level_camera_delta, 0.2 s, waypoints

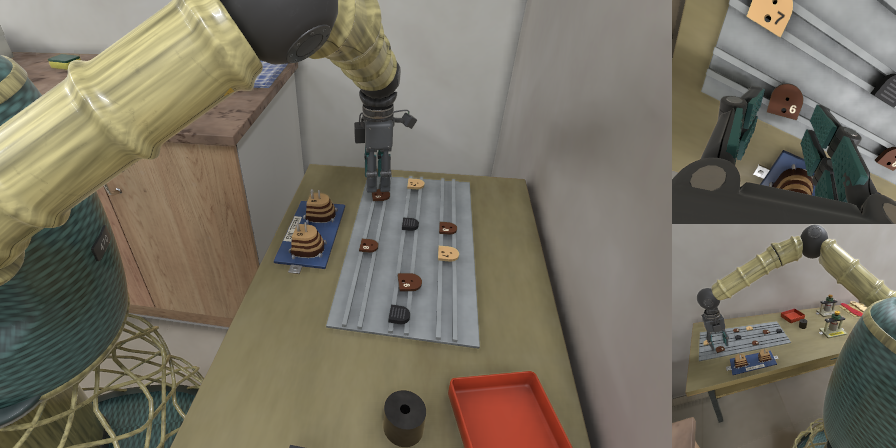R 73 532 860, 1 100 0, 1 0 -100, 53. Base. Camera 591, -2 61 79, 100 4 0

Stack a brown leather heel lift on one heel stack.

R500505500500501500500 B500500500
